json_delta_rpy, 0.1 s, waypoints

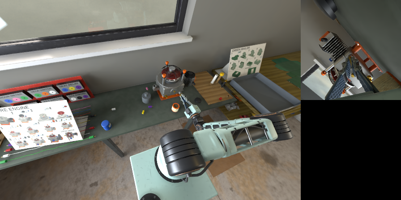R 435 -326 848, 100 -4 0, 1 43 -90, 6. Base. Camera -10 111 1538, 57 -20 -79, -33 -94 0

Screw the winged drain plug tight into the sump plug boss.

{"arm": {"position": {"x": -0.5, "y": -1.3, "z": -1.1}, "rotation": {"roll": 36.6, "pitch": -1.2, "yaw": -0.9}, "grip": 0.00}, "base": {"forward": 0.4, "left": -0.2, "turn_left": 0.0}}
